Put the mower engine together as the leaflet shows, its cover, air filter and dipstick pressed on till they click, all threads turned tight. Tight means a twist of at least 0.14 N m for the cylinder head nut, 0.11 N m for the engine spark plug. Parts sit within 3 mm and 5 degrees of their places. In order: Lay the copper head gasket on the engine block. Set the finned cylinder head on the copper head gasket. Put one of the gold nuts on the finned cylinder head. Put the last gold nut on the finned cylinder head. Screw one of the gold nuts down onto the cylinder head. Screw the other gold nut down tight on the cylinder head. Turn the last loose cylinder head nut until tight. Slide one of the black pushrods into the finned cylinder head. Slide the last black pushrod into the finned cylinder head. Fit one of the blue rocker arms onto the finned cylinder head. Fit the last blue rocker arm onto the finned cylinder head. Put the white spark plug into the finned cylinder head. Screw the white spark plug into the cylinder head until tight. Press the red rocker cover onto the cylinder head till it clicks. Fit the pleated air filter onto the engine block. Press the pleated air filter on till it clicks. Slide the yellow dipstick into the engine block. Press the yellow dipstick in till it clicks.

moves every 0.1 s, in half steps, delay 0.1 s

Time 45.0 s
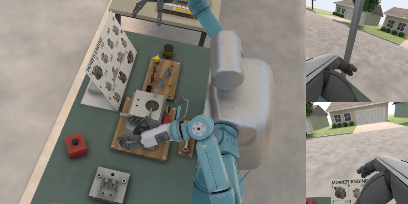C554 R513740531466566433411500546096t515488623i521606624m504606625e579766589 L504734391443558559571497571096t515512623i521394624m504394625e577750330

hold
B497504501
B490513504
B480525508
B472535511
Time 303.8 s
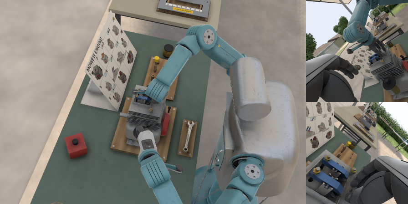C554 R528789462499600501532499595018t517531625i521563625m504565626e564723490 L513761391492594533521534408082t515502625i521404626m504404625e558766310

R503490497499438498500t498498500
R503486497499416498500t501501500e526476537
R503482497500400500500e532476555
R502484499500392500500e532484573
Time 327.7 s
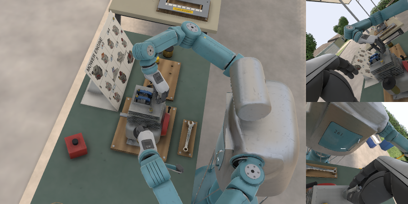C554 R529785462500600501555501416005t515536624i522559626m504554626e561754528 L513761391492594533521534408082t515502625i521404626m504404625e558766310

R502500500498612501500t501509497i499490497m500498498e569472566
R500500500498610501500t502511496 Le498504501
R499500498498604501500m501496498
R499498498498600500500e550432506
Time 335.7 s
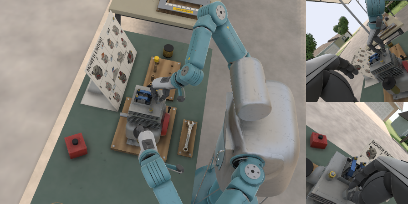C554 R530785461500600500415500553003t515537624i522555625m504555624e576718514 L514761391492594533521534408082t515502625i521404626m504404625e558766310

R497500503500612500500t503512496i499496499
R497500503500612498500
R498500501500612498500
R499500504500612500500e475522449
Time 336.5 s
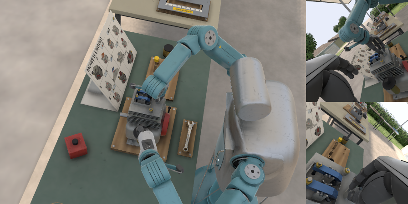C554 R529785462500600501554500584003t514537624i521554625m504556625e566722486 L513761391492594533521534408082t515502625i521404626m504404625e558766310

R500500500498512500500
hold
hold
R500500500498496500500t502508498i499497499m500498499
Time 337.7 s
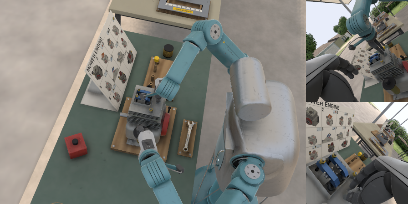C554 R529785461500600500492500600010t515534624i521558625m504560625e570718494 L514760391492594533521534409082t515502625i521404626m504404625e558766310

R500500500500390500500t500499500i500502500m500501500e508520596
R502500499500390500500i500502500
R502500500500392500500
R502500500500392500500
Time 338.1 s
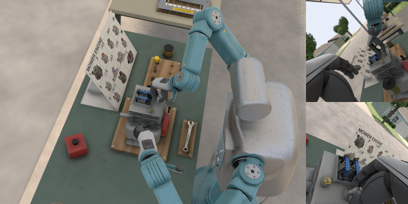C554 R529785461500600500421500561013t515533624i521560625m504561625e573721513 L513761391492594533521534409082t515502625i521404626m504404625e558766310

R502500500500390500500e529554603
R501502502500390498500
R501500502500390498500
R500500502500394500500e516564561
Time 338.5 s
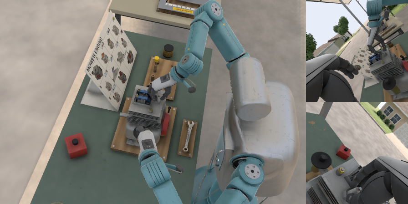C554 R530785461500600501401500484013t515533624i521561625m504561625e578732535 L514761391492594533521534409082t515502625i521404626m504404625e558766310

R499500504500398500500
R500500502500398498500e470590522
R498502501500396498500
R497504503500392498500
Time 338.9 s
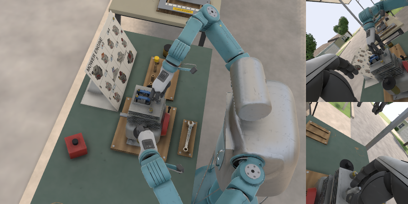C554 R530785462500600501441500419013t515533624i521561625m504561625e577748544 L514760391492594533521534408082t515502625i521404626m504404625e558766310

R500500502500390500500
R500500500500388500500
R498502500500388500500e437516428
R498502500502388500500e445496419
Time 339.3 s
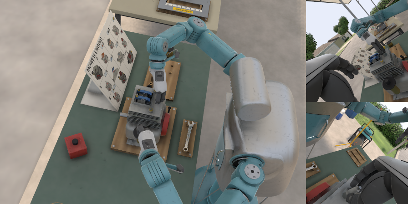C554 R530785462500600500518500402013t515533624i521561625m504561625e565759536 L514760391492594533521534408082t515502625i521404626m504404625e558766310

R500500500502388500500
R500500500502404500500
R498502500502424500500e476480437
R498500501504454501500
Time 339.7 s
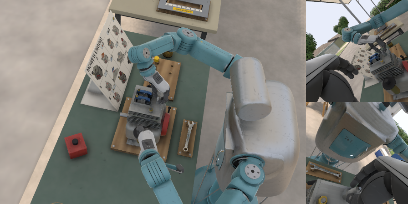C554 R529785462500600499583499444013t515533624i521561625m504561625e554759519 L514761391492594533521534408082t515502625i521404626m504404625e558766310

R500498500503482503500
hold
R500500502500500500500
R500500500
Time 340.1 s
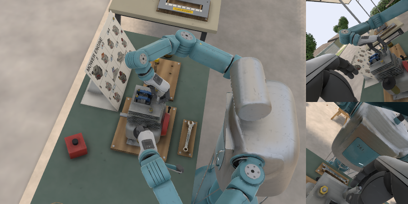C554 R529785462500600500593500463013t515533624i521561625m504561625e553756514 L514761391492594533521534408082t515502625i521404626m504404625e558766310

Rt500501500m500499500
R500500500500504500500t500505500i500496500m500495500
R500500500500510500500
R500500500500528500500t500504500i500496500m500495500e512492526
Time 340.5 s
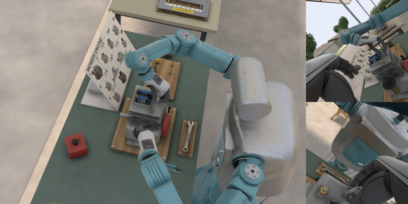C554 R529785462500600500592500462011t515534624i521560625m504560625e553757514 L513761391492594533521534408082t515502625i521404626m504404625e558766310

R500500500500548500500i499500500m500495500
R502500500500574500500t500499500i500501500m500495500
R502500500500598500500t500503499i500497499m500499499e548494583
R502500500500610500500t501508498i500493498
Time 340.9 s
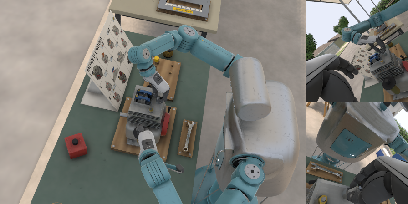C554 R529785462500600500573500432006t515536625i521559626m504554626e557756523 L513761391492594533521534409082t515502625i521404626m504404625e558766310

R502500500500614502500t501513496i499491497m501498498
R500500500500614502500m501496498e570474570
R500500498498614501500m501495498
R499500498498610501500
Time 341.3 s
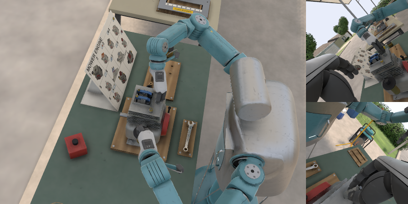C554 R530785462500600502499502400003t514538624i521557625m504556625e571752540 L514760391492594533521534408082t515502625i521404626m504404625e558766310

R499500498498602500500t503511497e544446513
R499500498498600500500
R499500498498600500500
R498500500498600500500t504510497i500495499m500496498
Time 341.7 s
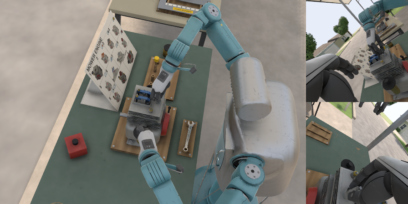C554 R530785462500600501428501430003t513537624i521556625m504555625e580741543 L514761391492594533521534408082t515502625i521404626m504404625e558766310

R496500499500606500500t505508497i500498499e491426434
R496500499500612502500
R496500501500616502500t505509497i499498499m500494497e477432396
R496500501500610502500t503510497
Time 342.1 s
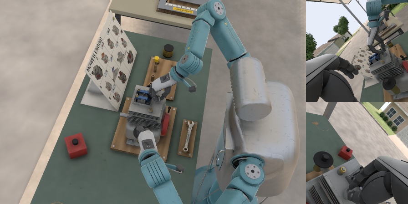C554 R530785461500600501400500501003t515537624i522555624m504556626e579726530 L514760391492594533521534408082t515502625i521404626m504404625e558766310

R496500501500592500500m500495498
R498500501500568500500t502512496i499496499
R500500502500536500500e496488464
hold
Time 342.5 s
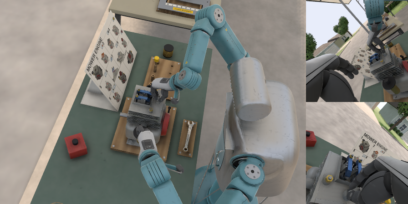C554 R529785461500600500423500564003t516537624i521554624m504555625e574718511 L513761391492594533521534408082t515502625i521404626m504404625e558766310

Rt501512496
hold
Rt501509497i500498499m500497498
R500500502500496500500t500503500i500499500m500499500
R501500502500488500500t500499500i500501500m500501500
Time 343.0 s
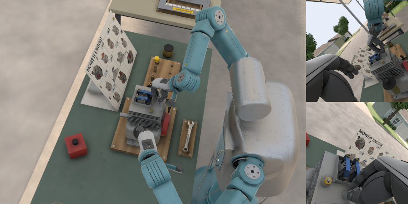C554 R529785461499600501426499567003t516537624i521554624m504555625e574717509 L514761391492594533521534409082t515502625i521404626m504404625e558766310

R501502502498470500500t500499500i500502500m500502500
R502504500499452498500t500499499i500502500m500502500
R502504500499428498500t500498499i500503500m500503500
R502504500499412498500t499494499i500507500m500507500e520538589
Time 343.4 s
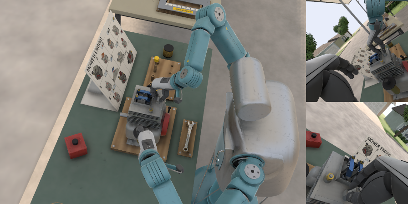C554 R529785461500600501411499546008t516534624i521556625m504557625e575719515 L514761391492594533521534409082t515502625i521404626m504404625e558766310

R502504500498404500500t499489500i500511500m500510500
R502502500498404500500t499492500
R502502500500406500500t499497501i500505501e519560574
R502502500500406500500
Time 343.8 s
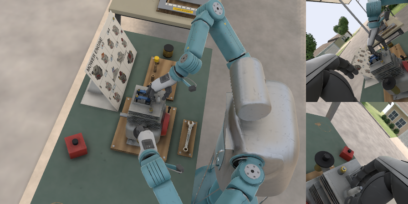C554 R530786461500600500402500478027t515525624i521567625m504567625e579729534 L514761391492594533521534409082t515502625i521404626m504404625e558766310

R501502502500404500500t500501500
R499504504500406500500m501501500
R500502502500406500500
R500502500500404500500e466550496
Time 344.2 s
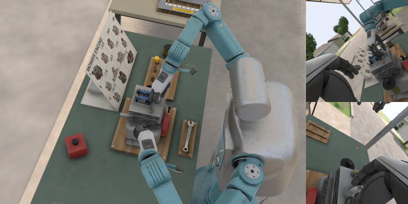C554 R530787462500600501440500420027t515526624i521567626m504568625e580743544 L514761391492594533521534408082t515502625i521404626m504404625e558767310

R500504502500404500500
R498504501500406500500
R498504501500406500500e445526454
R498502500500408500500
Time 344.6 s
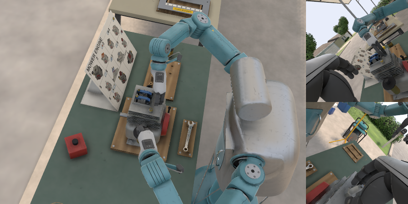C554 R530787462500600500506500400027t515526624i521567626m504568625e571753540 L514761391492594533521534408082t515502625i521404626m504404625e558766310

R500502500500424502500
R500502500500446502500
R500502500502472500500
R500500500502490500500
